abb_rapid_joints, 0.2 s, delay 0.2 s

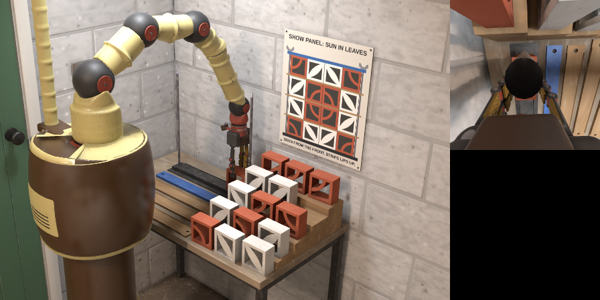R joints -2 56 30 66 -1 28 89, 678 23 115, -1 -1 -100, -100 -8 1, 50. Torso joints 410. Base. Camera -917 -1638 1255, 61 67 -41, 74 -67 1
MoveAbsJ [-2.1,56.0,29.6,66.2,-0.9,28.1,88.6], vmax, fine, tool0;
g_MoveTo 50.2;
Set_torso [409.7];
Set_base [0.0,0.0,0.0];

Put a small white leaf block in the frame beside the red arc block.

MoveAbsJ [-2.2,55.9,29.7,66.4,-1.0,28.0,88.8], vmax, fine, tool0;
g_MoveTo 66.6;
Set_base [0.2,-0.1,0.0];
